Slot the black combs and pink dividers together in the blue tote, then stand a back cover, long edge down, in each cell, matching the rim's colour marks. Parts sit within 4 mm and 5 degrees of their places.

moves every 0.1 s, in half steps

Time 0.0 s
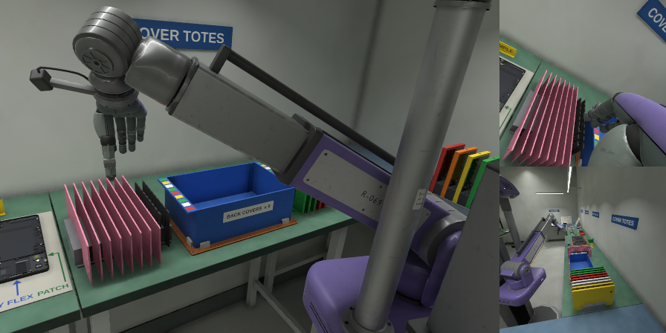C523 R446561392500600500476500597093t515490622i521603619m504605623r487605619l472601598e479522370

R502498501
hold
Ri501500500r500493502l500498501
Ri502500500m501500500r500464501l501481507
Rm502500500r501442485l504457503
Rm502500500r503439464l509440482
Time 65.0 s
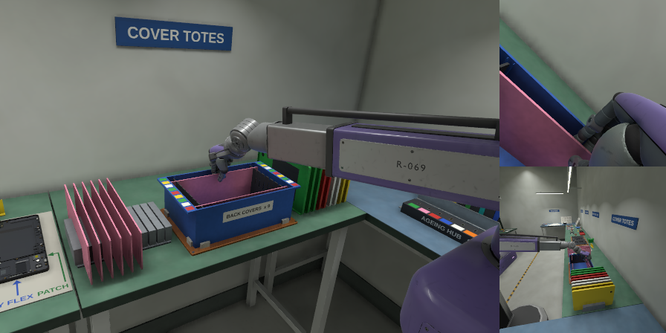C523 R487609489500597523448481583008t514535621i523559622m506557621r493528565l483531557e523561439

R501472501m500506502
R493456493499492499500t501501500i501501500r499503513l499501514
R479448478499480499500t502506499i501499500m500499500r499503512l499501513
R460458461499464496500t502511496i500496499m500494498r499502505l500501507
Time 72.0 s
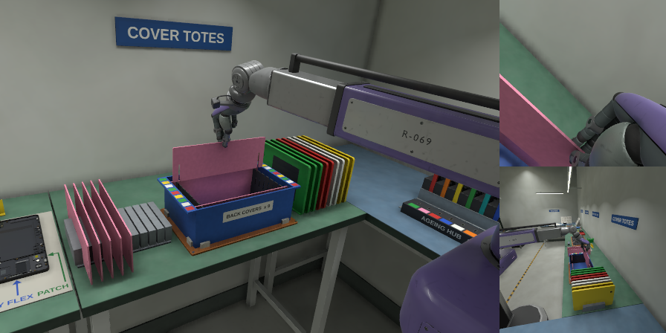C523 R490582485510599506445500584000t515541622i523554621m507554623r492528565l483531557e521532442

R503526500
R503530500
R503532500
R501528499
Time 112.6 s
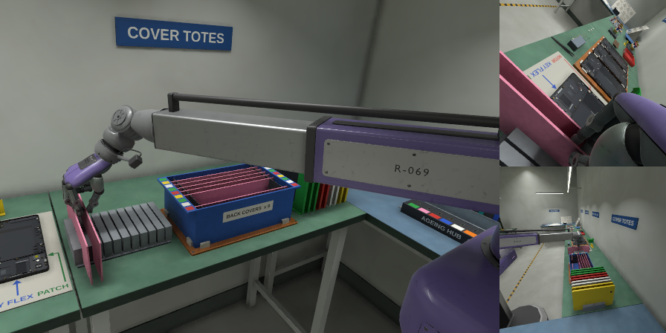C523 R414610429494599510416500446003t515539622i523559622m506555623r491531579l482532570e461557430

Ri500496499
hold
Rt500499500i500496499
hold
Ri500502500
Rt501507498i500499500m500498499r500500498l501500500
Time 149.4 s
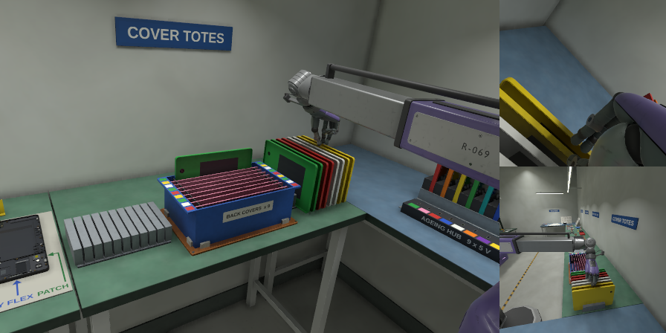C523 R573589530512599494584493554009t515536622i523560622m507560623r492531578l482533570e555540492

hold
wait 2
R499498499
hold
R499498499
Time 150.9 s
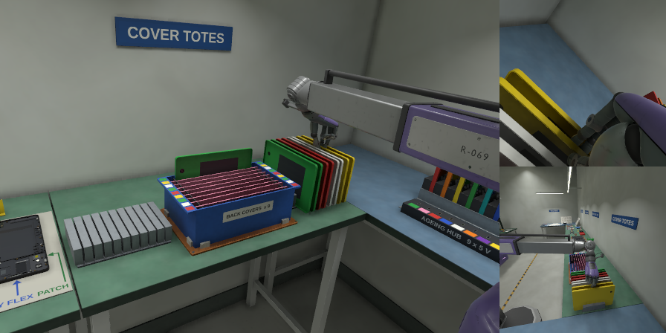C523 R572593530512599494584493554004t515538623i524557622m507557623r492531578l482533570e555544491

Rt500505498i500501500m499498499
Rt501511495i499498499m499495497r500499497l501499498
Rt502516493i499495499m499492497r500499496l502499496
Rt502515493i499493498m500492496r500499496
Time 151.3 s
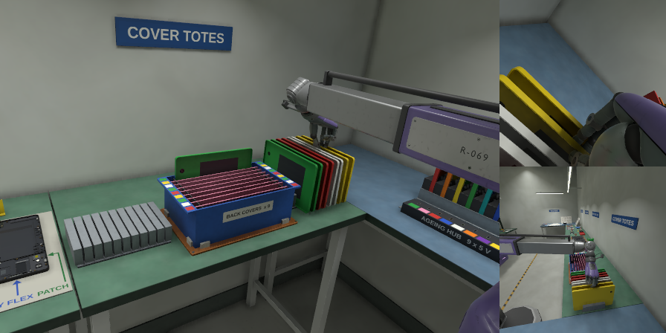C523 R572594530512599494584493554000t516541621i523557621m506556623r492530576l482532568e555545491

R501496499500502500500r500499496l502499496
R501496499t501513494r500499496l501499496
Rr500499496l501499496
R501490499501500496500i499495499r500499496l501499496
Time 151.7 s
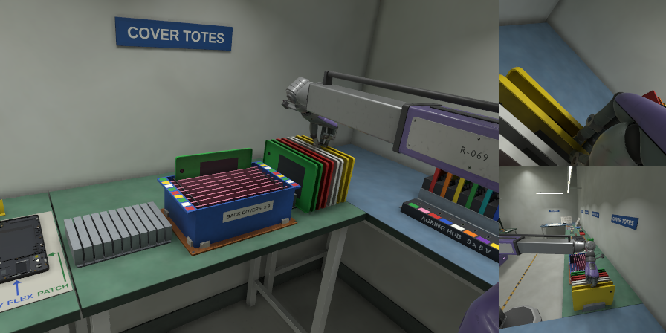C523 R572594530512599494584493554000t516541621i523555621m507555622r492529572l483531563e555544491

R500476497506500492500r500499496l501500496
R499464496512500483500r500499496
R499456496516500476500r500499496l500500498
R501440499516500476500
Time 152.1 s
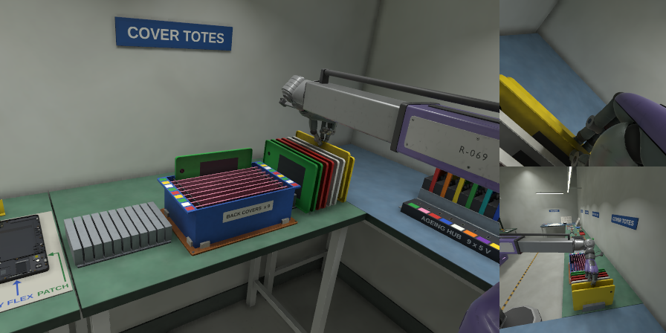C523 R572588530523597501583480553000t516542621i523555621m507555622r492528568l484530559e550543488

R504420501509500486500t501513495m499492497r500500497l500501498
R508402503
R508390503
R507386502i499495498r500501498
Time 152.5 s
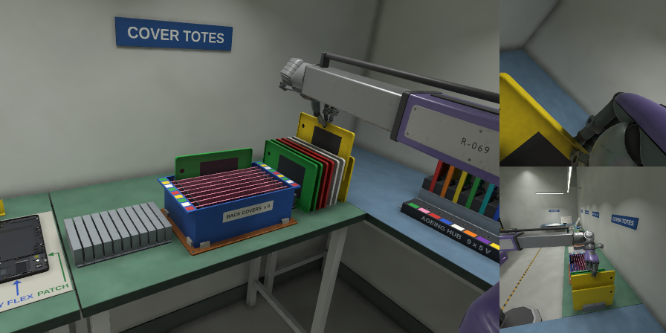C523 R573570530529596504581473552000t516542621i523555621m507555622r492528566l483531557e549530488

R504382499
R489394491500492500500
R465416478500480500500i499494498r499500498
R435444462500464500500
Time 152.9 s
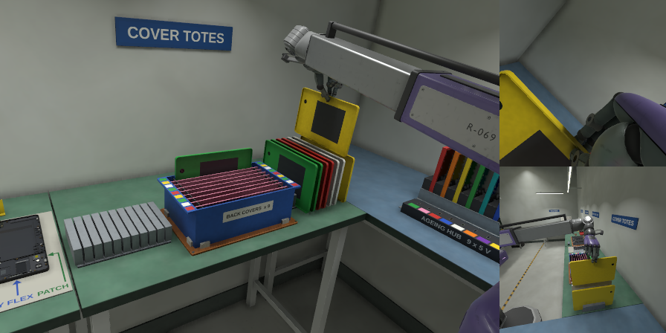C523 R570549529528596506578474557000t516543621i524556621m507555623r492529565l483531556e548512485

R413474448500452500500
R397494441500444500500
R395502438501442501500
R392502438501440501500
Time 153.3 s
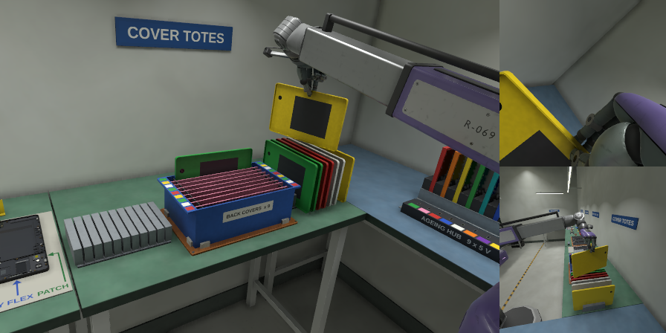C523 R551546519525596515553473581000t516543621i524556621m507555623r492528564l483531556e540510465

R395502438501440501500
R396502439500440500500
R396502439500440500500
R393502439499440501500t501511495m499491495
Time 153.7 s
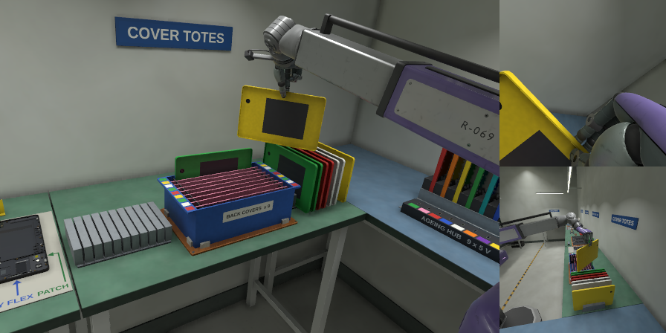C523 R529547507518595524516473595000t516543621i524556621m507555623r492528564l483531556e535511448

R393502439500440503500
R395502441500438503500
R397504441500440503500
R400502444499442501500
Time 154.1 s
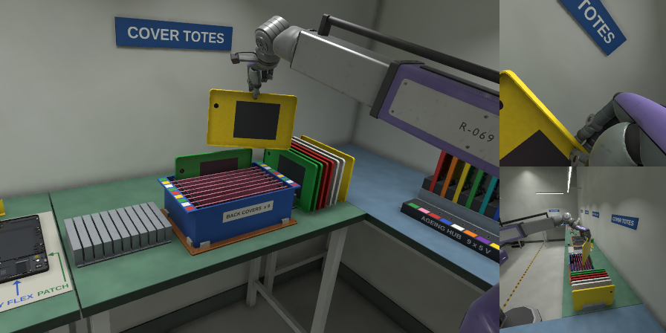C523 R507547495506595529476473593000t516542621i524555621m507554622r492528564l483531556e531511437

R406502447499446501500
R426500458500456503500
R448502470500468503500
R472500483499480501500
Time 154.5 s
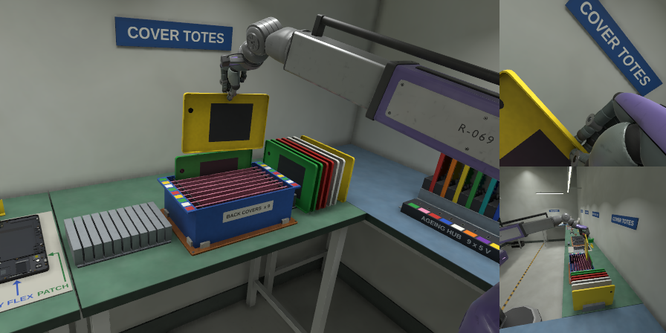C523 R491548486497595530449473581000t516542621i524555621m507554622r492528564l483531556e527512433

R487500493
R499498499
hold
hold
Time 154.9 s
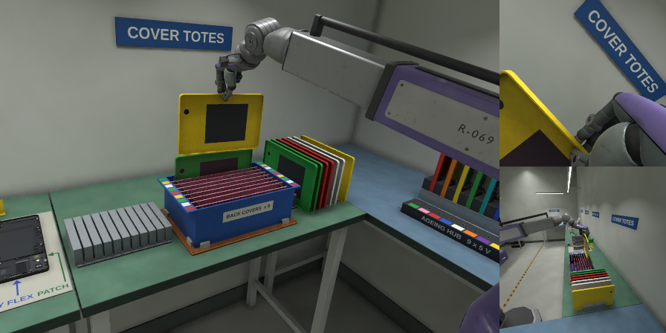C523 R489548486496596529446473580000t516542621i524555621m507554622r492528564l483531556e527512433

hold
hold
R506498500
hold
hold
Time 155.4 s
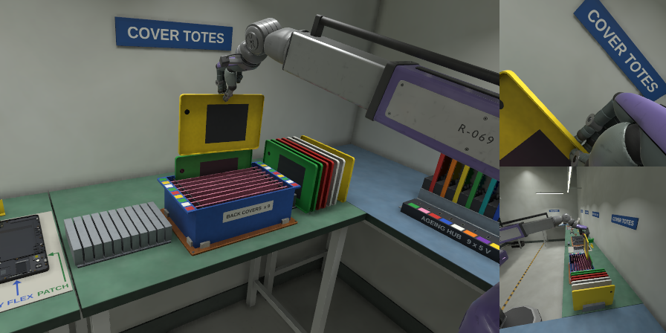C523 R489548486496596529446473580000t516542621i524555621m507554622r492528564l483531556e527512433

hold
R504510501503494500500
R506524503506488500500t500511496i498493498m498492496
R504544504
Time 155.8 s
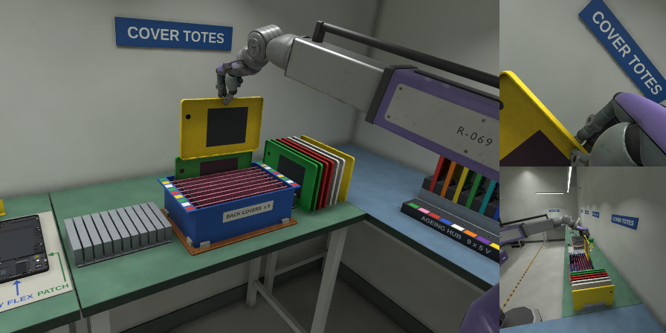C523 R490552486494595531442472576000t516542621i523555621m507554622r492528564l483531556e528515433

R501554504
R499560504
R499556504
R501546501
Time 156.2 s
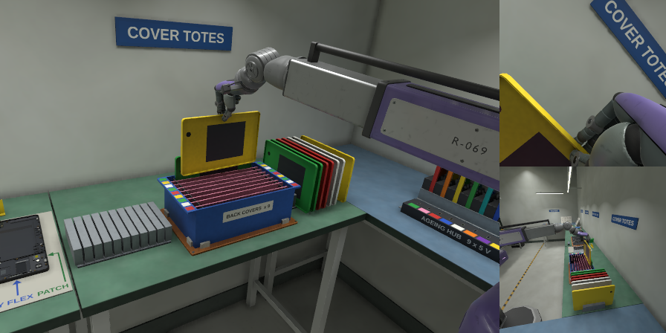C523 R489564487494595531442471576000t515541621i523555621m506554622r492528564l483531556e528525434

R501534499
R501524499
R501518499
R503510500
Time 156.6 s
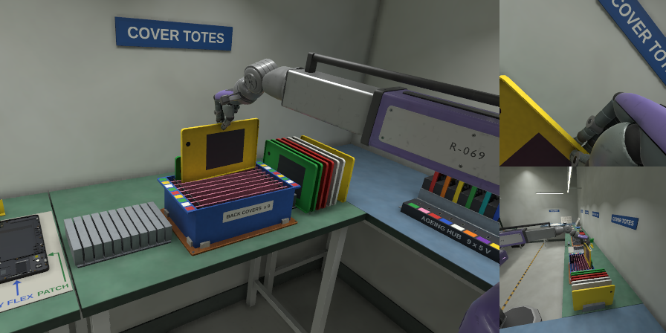C523 R489569487494595531442471576000t515541621i523554621m506554622r492528564l483531556e528530434

hold
hold
hold
R501510499496502501500
R501528499493506501500
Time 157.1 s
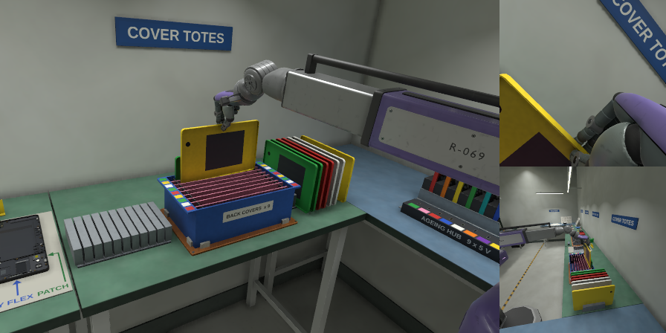C523 R489570487494595530442472577000t515541621i523554621m506554622r492528564l483531556e528531434

R501550499494510500500
R504568501497512500500
R507576504500512500500
R508572506500510500500t497510496
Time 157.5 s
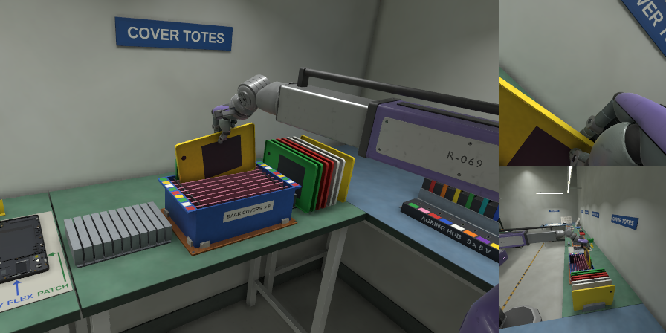C523 R488581487495596529448473581000t516542621i523554621m506554622r492528564l483531556e525539434

R506566503
R504572507t501514494i499496499m500493497r500500499
R514558514
R514560514494502503500
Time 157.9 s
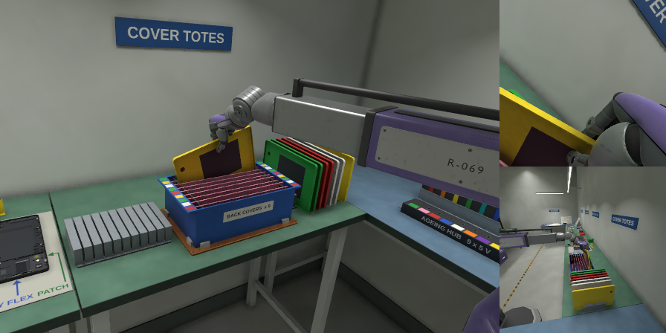C523 R487585485498595531448472581000t518539622i522552620m506552621r492529562l483531555e523544432

R500504508499500501500 B500500500
hold
hold
Ri500497499
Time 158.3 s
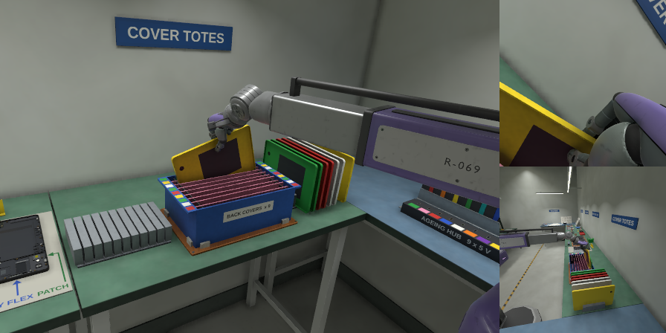C523 R486585486500595531447473581000t518541622i522553621m507553622r492529563l483531556e522543432

hold
R506504503
R503504503
R501502501
R501500501
R503498500
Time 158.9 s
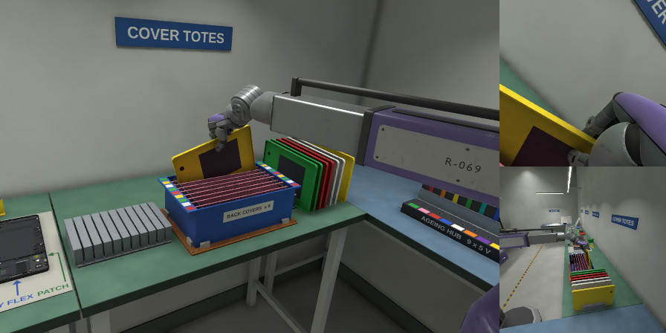C523 R486585486499595531448473581000t517540622i523553621m507553622r492529563l483531556e523543432

R503496500
R504492501499500504500
R504488501
R506486500497500506500
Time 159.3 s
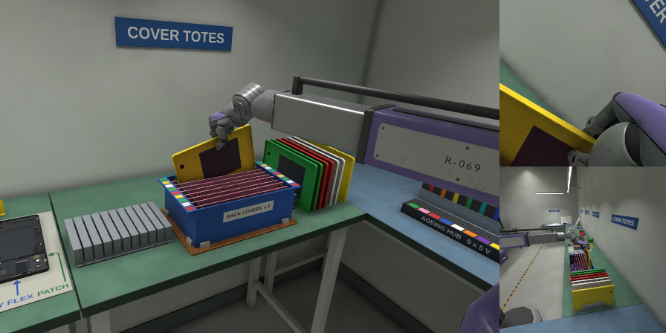C523 R486584486497595530448473581000t517541622i523553621m507553622r492529564l483531556e523542432

R504484499497500506500
R504484501498500507500
R503484500
R504482499499500504500t501516493i499496499
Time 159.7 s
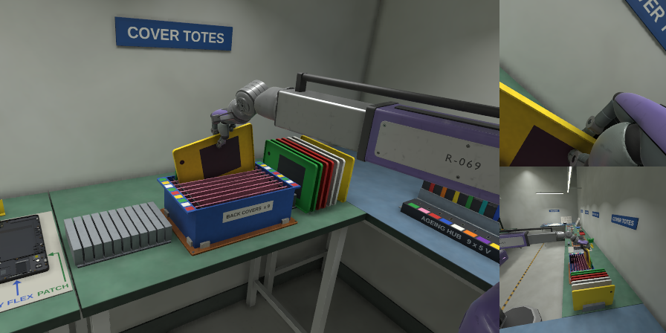C523 R487582486494596528449473582000t517541622i523553621m507553622r492529564l483531556e525541433

R504482499499500504500
R506484500499502504500
R504490501
R504494501499500501500
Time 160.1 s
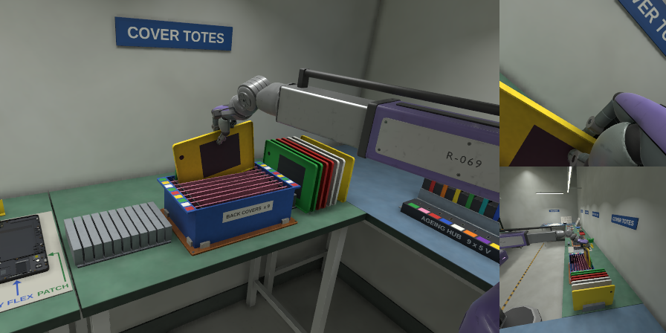C523 R487579486492596527450473582000t517541622i522553621m507553622r492529564l483531556e526538433

hold
hold
hold
R508486503496500504500
R513474507490500510500
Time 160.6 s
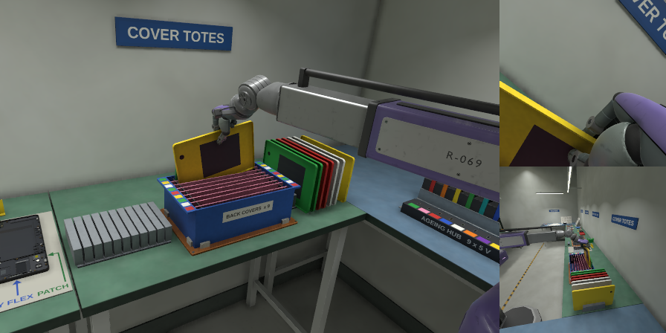C523 R487579486491596526450474582000t517541622i522553621m507554622r492529564l483531556e526538434

R518464510487500513500
R520462512484500513500
R523462506484502513500t502515493
R524466499484502513500
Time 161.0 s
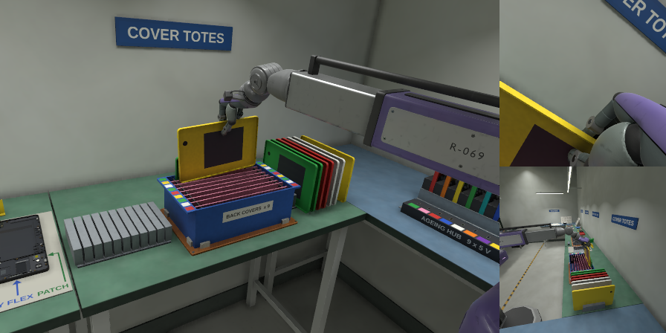C523 R490572488483597516452478585000t517541622i522553621m507554622r492529564l483531556e532531439

R529474481
R532488466496500504500
R527494459
R523494466
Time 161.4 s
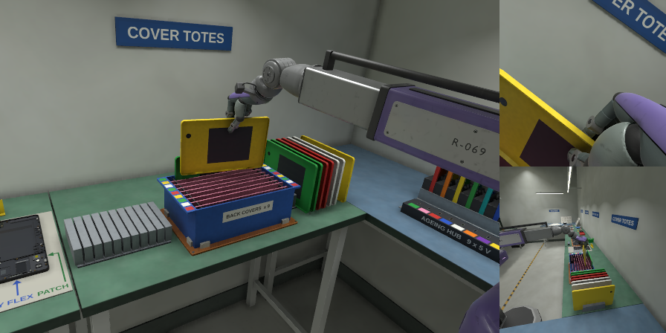C523 R495569483480597511453480586000t518541621i522554621m507552621r492529564l483531556e538528435

R514496480
hold
hold
hold
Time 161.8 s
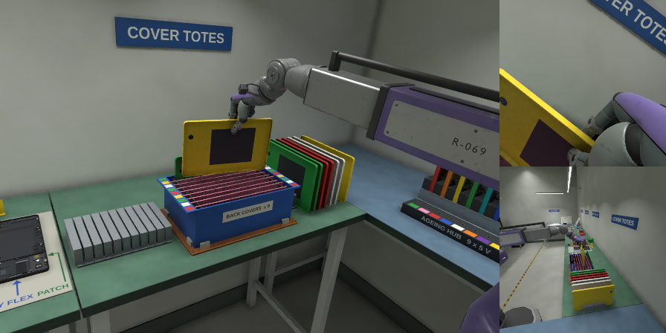C523 R497569480480597511453480586000t518541621i522554621m507552621r492529564l483531556e539528433

R501496501496494499500
R501496501492486497500
R503498503487480496500
R503498503487478496500
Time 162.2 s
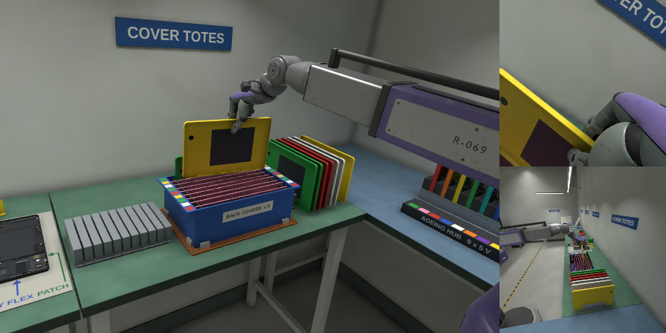C523 R497569480481598505446485583000t518541621i522554621m507552621r492529564l483531556e540526437

R501498504487478496500i499494498m499496498
R501498501489482497500
R501498501493490498500
hold
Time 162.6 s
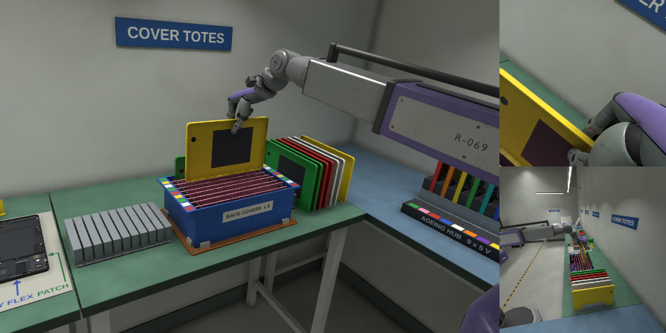C523 R497569481483599496436493577000t518542621i522554621m506552621r492529564l483531556e541525443

hold
R504498499500500500500
hold
R503502497
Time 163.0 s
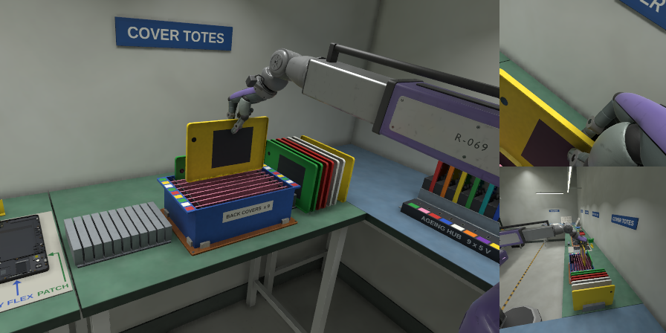C523 R497569481484599495436493576000t518542621i522554621m506552621r492529564l483531556e541525444

R503508497497500500500
R503514497
R503518500499500499500
R501518499t500514494
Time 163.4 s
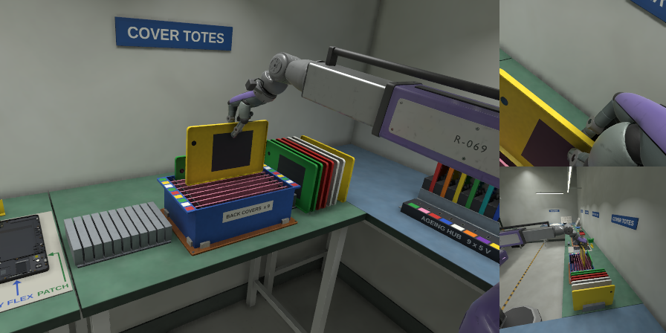C523 R497572480484599494436494577000t518542621i522554621m506552621r492529564l483531556e540527444

R501518499
R503512500
R503504500
hold
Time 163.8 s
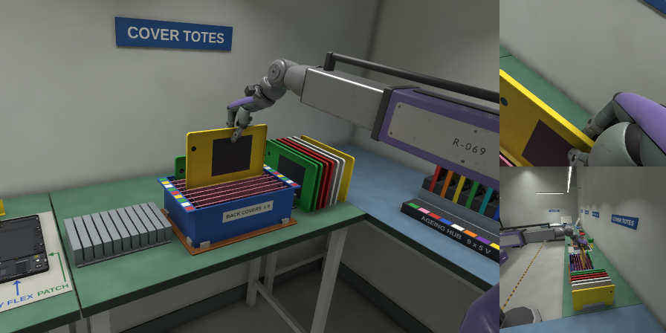C523 R497575480484599494436494577000t518542621i522554621m506552621r492529564l483531556e540529444

hold
hold
R504512499499502501500
R503530497
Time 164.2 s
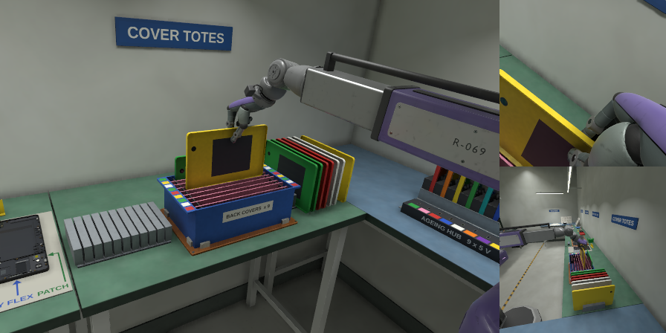C523 R497576480484599494436494577000t518542621i522554621m506552621r492529564l483531556e540530444

R501550499499504501500
R501560499500506500500
R503564500500506500500
R501560499
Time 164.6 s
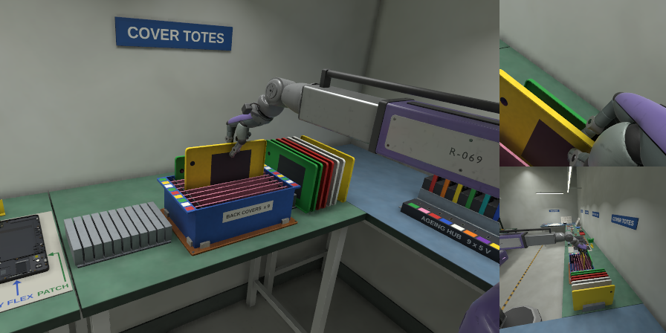C523 R497588480484599494439495579000t518542621i522554621m506552621r492529564l483531556e540540443

R501552499501502501500
R501546499
R501530499
R503520497
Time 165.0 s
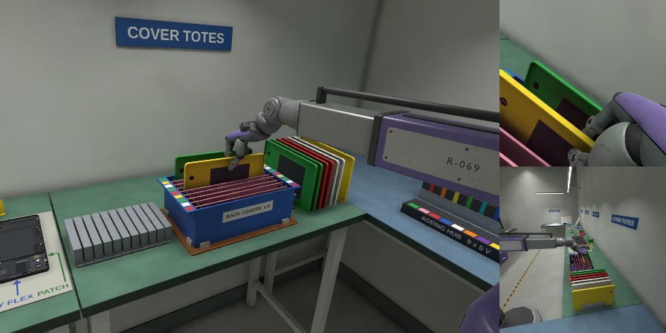C523 R496598480483598495440494579000t518542621i522554621m506552621r492529564l483531556e540549443

R503508500
R503502500t500510496m500497499
Rt500504499i500498500m500499500l500500501
R501502499t500499500i500501500m500501500r500500501l500500501
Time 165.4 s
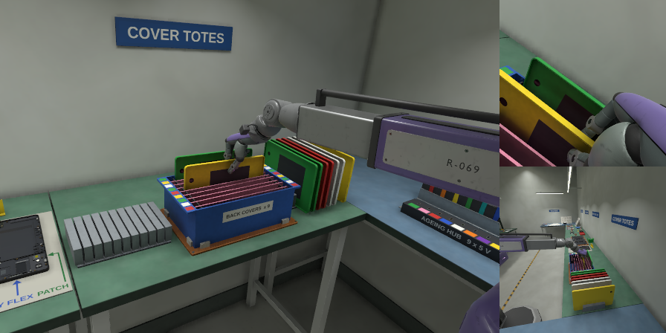C523 R496599480483598495440494579000t518541622i523554621m506553622r492529564l483531556e540550443

Rr501500500l501500500
R504500499t500499500m500501500r500500499l501500500
Ri500501501m500501500r500500499
R504496496t500497500i500503501m500503500
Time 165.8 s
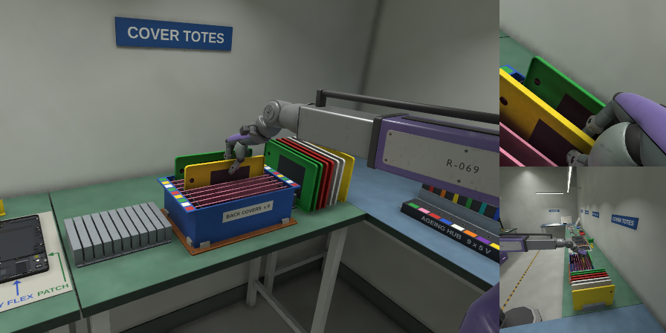C523 R497599480483598495440494579001t518539622i522556621m506554622r493529564l483531556e540550443

R504496496t500496499i500505501m500504500
R504496496i500503501m500504500r499500501l500500502
Rt498497500m500503500r499500503l500500506
R503498497i501501500m500503501r499501509l500500509
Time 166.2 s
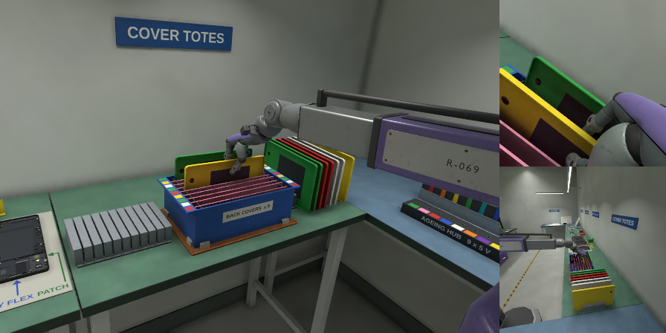C523 R497599480483598495440494579009t517535621i523559622m506559622r492529566l482531559e540550442

Rr499501509l500500506
Rr500502508
Rl500501502
R499498499504504499500t499499500i500502500m500502500r500502506l500501502
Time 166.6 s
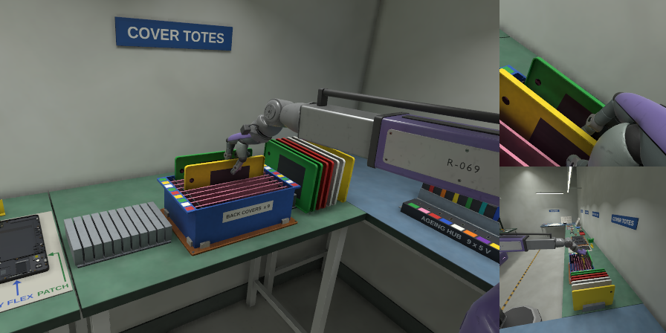C523 R497598479484599495440494580011t516534622i523560622m506560623r492530573l482531564e540549442

R496492493516508493500r499502507l500501502
R492486489524512490500r499503507l500501505
R490480487528512489500r499501504
R490480487530512488500t500499500r500500499l500500504
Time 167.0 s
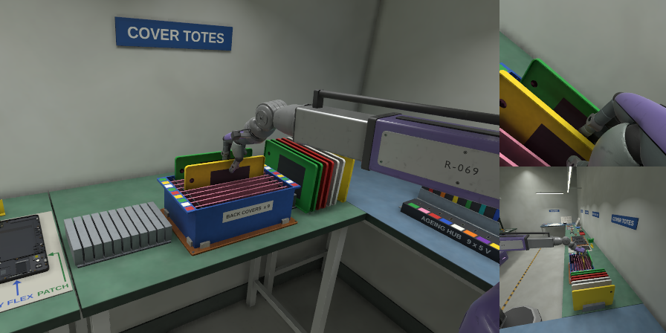C523 R496596478491599513445484582013t515534622i523562623m506562623r491532581l482532569e536549434

R492480489530514488500r500499498l500500502
R494484491523510492500
R497490494513506496500
hold
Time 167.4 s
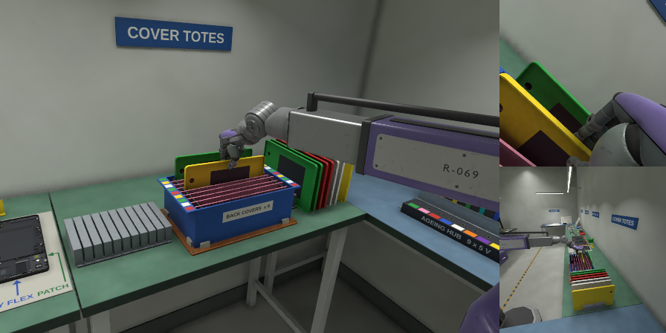C523 R494594477497597526449476583014t515533622i523562623m506562623r491532579l482532570e531549425

hold
hold
R504496499t500503500i500496499m500497500
R506494500t500504500i500495499m500496500
Rt500504500m500496500
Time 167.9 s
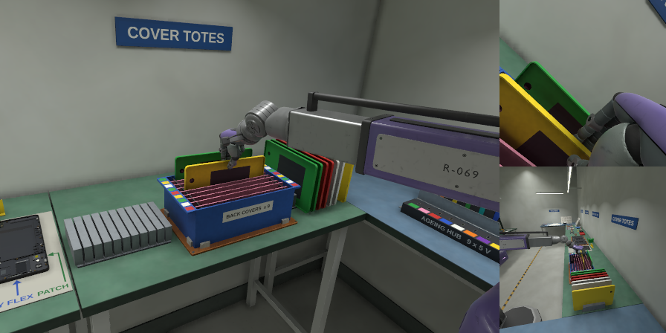C523 R495593477497597526449476583008t515536622i523558622m506559623r491532579l482532570e531549425

R503496500t500504500i501500500m500496500
Rt500503500i500498499m500496500
Rt500503500i500496499m500495500
Rt500504500m500495500
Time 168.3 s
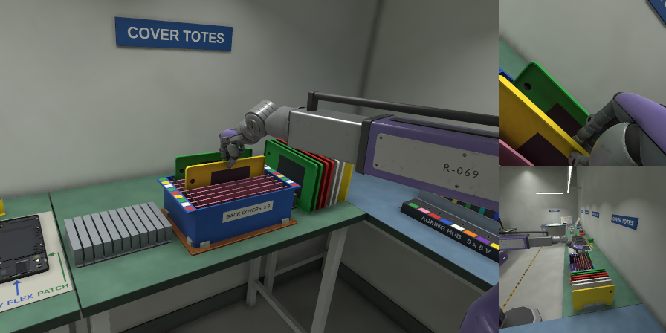C523 R495593477497597526449476583001t515539622i524555621m506555623r491532579l482532570e531549425

Ri500503501m500498500
Rt500499500i500501501m500501500
Ri500498499
Rt500504499i500498500m500496499r500499499
Rt501511496i499496499m500493497r500499496l501500498
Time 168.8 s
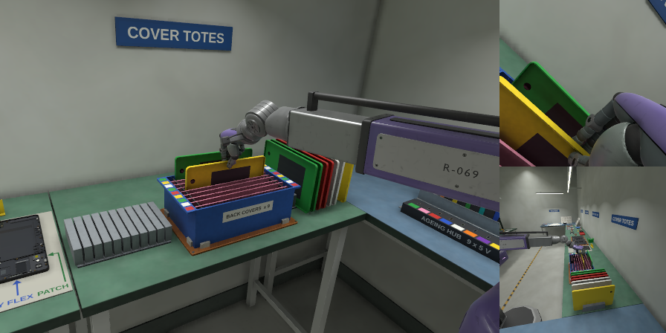C523 R495593477497597526449476583001t515539622i524555621m506555623r491532579l482532570e531549425

Rt501517493i498494498m499491495l501499496
Rt502517493i498493498m499490495r501499496l502499496
R503490500t502516493r501499496l502499496
R500476500501498501500r500499496l501500496
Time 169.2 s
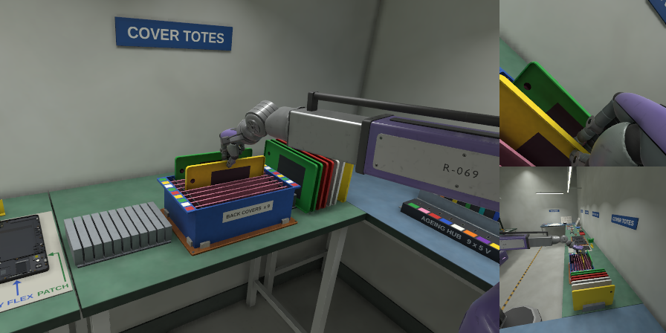C523 R495593477497597526449476583000t515541622i523554621m506554623r492530575l483531565e531548425

R500458500503496503500r500499496l501499496
R499438501506494503500r500499496l501499496
R499422501506494503500r500499496l501500496
R501410501
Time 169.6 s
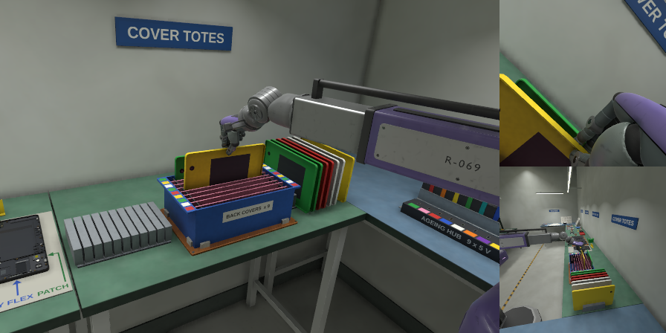C523 R494582478495596529447473580000t515541622i523554621m506553623r492529570l484530560e532540425

R503410503r500499496l500500498
R500414506
R494430511r500500496l500500499
R490462521
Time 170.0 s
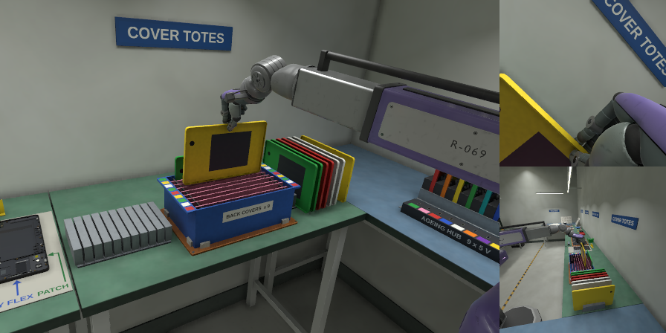C523 R493565479494596529446473580000t515541622i523554621m506553623r492528567l484530558e532527426

R490488524
R493498515r500500497
hold
hold
